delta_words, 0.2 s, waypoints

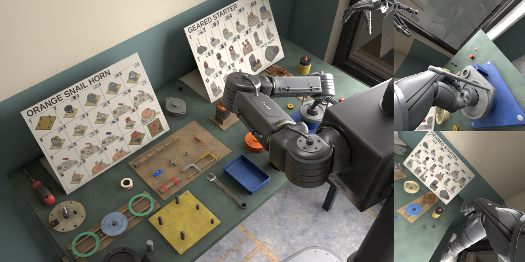R 552 892 1299, 0 100 0, -70 0 72, 81, tips 13 -10 103, 18 89 104, 3 90 105, -11 90 102, -24 88 86. L 396 1062 1076, -18 98 10, -48 1 -88, 7, tips 13 -26 104, 14 -53 105, 5 -38 53, -9 -36 47, -18 -35 42. Base. Camera 1164, -1 74 67, 100 1 0

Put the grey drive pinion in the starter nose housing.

R right 0t500500500 L down 5 near 1 close 7t501483494i502517494m500501501r500500500l500500500 B500500500
